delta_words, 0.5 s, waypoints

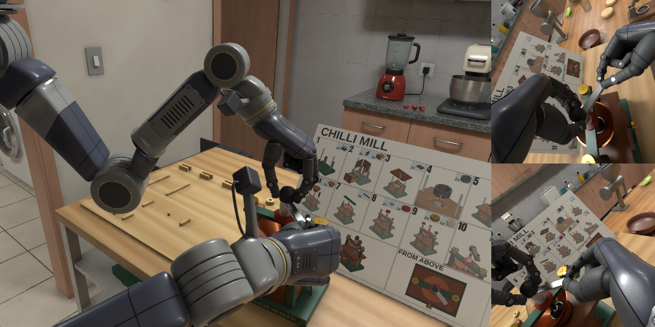R 106 314 470, 9 36 93, 100 -1 -9, 0, tips 19 39 124, 17 56 125, 7 45 62, -10 43 56, -22 42 51. L 83 292 549, 0 100 0, -98 0 20, 20, tips 18 -28 125, 24 -65 126, 6 -62 125, -10 -40 59, -21 -40 53. Base. Camera 1392, 1 40 92, 100 -3 0

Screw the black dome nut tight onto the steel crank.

R down 12 away 4 tipnear 1 tipleft 1t498519492i502482492m500500500r500500500l500500500 L down 1 near 1 tipaway 0 open 14t498505500i499493499m500490500r500500505l500500503 B500500500
